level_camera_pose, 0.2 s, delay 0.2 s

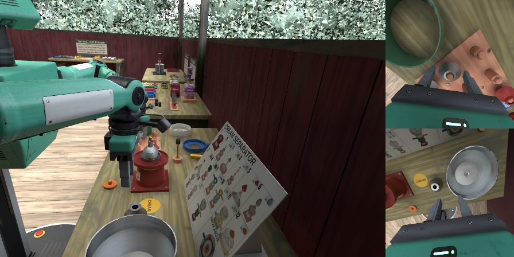R -143 326 483, 0 100 -1, 6 -1 -100, 41. L -264 510 1165, -1 100 0, 75 1 -66, 70. Base. Camera 537, 2 37 93, 100 -6 0
R464581371500600499506499400041 L434627541499600500575501434070 B500500500

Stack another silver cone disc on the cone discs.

L434627541499600500575500434052
